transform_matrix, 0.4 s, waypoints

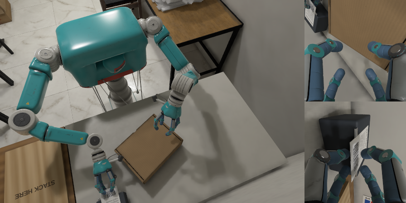R 682 -207 81, 94 -6 -33, 19 -72 66, 28, tips 0 -21 123, 21 0 123, 0 21 123, -21 0 123. L 562 111 192, 36 -50 -79, -90 3 -44, 56, tips 0 35 123, 34 0 123, 0 -35 123, -35 0 123. Base. Camera 811 -25 944, -46 16 -88, 39 92 -3
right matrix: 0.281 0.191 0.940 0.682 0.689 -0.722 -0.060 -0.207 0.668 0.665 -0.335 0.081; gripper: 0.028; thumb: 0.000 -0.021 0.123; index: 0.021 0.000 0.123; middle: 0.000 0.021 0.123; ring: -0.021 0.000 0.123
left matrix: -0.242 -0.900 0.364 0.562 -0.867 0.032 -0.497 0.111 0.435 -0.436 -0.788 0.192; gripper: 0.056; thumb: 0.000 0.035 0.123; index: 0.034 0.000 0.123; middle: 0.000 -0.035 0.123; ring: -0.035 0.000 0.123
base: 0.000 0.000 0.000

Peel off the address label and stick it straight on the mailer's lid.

right matrix: 0.282 0.190 0.940 0.682 0.689 -0.722 -0.060 -0.207 0.668 0.665 -0.335 0.081; gripper: 0.014; thumb: 0.000 -0.014 0.123; index: 0.014 0.000 0.123; middle: 0.000 0.012 0.123; ring: -0.013 0.000 0.123
left index: 0.035 0.000 0.123
